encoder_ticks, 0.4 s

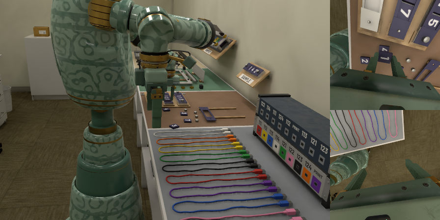R joints 83 15 89 118 55 122 6, 159 -580 289, 0 0 -100, 0 -100 0, 110. L joints 44 50 -77 114 81 -94 4, 329 217 70, -2 -2 -100, 100 2 -2, 35. Torso joints 433. Base. Camera 75 -1277 557, 15 93 -34, 99 -15 3
2992,2218,3060,3393,2679,3432,2112,110,2545,2617,1174,3347,2966,974,2090,35,433,0,0,2048

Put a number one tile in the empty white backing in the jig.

2991,2218,3060,3393,2679,3432,2113,110,2477,2815,1204,3383,2952,1132,1896,27,433,0,0,2048
